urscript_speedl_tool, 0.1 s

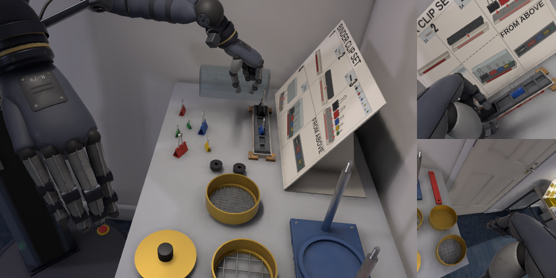R -136 309 296, 0 100 0, 61 0 -79, 96, tips 15 -12 123, 21 106 124, 4 106 125, -13 107 122, -28 104 102. L 115 511 835, 1 100 -2, -100 1 9, 10, tips 15 -29 124, 15 -64 126, 6 -44 74, -10 -40 66, -21 -39 59. Base. Camera 1436, 2 64 77, 100 -3 0

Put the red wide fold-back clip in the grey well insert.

speedl(in_tool([0.000, 0.000, 0.000, 0.00, 0.00, 0.00]), a=5) # right
rq_move(0) # right
set_thumb([0.000, 0.000, 0.000]) # right
set_index([0.000, 0.000, 0.000]) # right
set_middle([0.000, 0.000, 0.000]) # right
set_ring([0.000, 0.000, 0.000]) # right
set_little([0.000, 0.000, 0.000]) # right
speedl(in_tool([0.184, 0.186, 0.033, -0.05, 0.04, 0.57]), a=5) # left
rq_move(229) # left
set_thumb([0.000, 0.000, 0.000]) # left
set_index([0.000, 0.000, 0.000]) # left
set_middle([0.000, 0.000, 0.000]) # left
set_ring([0.000, 0.000, 0.000]) # left
set_little([0.000, 0.000, 0.000]) # left
set_base([0.000, 0.000, 0.00])
